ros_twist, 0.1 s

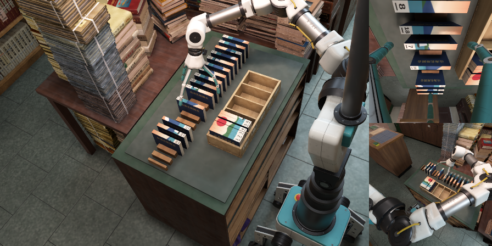R 655 -97 138, 0 30 -95, -87 47 15, 175, tips 0 -110 191, 95 55 191, -95 55 191. Base. Camera -18 717 1397, 40 -42 -81, -84 -52 -15

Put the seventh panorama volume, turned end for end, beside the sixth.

twist: {linear: {x: -0.003, y: -0.001, z: -0.026}, angular: {x: 0.00, y: 0.00, z: 0.00}}
gripper: {position: 0.175}
thumb: {thumb_x: 0.000, thumb_y: 0.025, thumb_z: 0.020}
index: {index_x: -0.025, index_y: -0.016, index_z: 0.022}
middle: {middle_x: 0.021, middle_y: -0.008, middle_z: 0.012}
cmd_vel: {linear: {x: 0.000, y: 0.000}, angular: {z: 0.00}}
